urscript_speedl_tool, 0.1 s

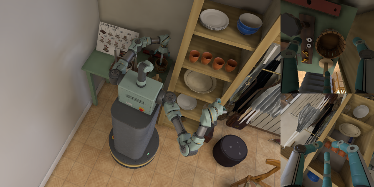R 593 1203 709, 58 56 59, -75 11 65, 30, tips 0 -23 147, 20 11 147, -20 11 147. L 299 1557 1444, -1 100 0, 93 1 36, 142, tips 0 81 146, 70 -41 147, -70 -41 147. Base. Camera 1713, 5 84 55, 100 -6 0

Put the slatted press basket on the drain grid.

speedl(in_tool([0.000, 0.000, 0.000, 0.00, 0.00, 0.00]), a=5) # right
rq_move(201) # right
set_thumb([0.000, 0.000, 0.000]) # right
set_index([0.000, 0.000, 0.000]) # right
set_middle([0.000, 0.000, 0.000]) # right
speedl(in_tool([-0.008, 0.001, 0.038, 0.00, 0.00, 0.00]), a=5) # left
rq_move(0) # left
set_thumb([0.000, 0.000, 0.000]) # left
set_index([0.000, 0.000, 0.000]) # left
set_middle([0.000, 0.000, 0.000]) # left
set_base([0.000, 0.000, 0.00])
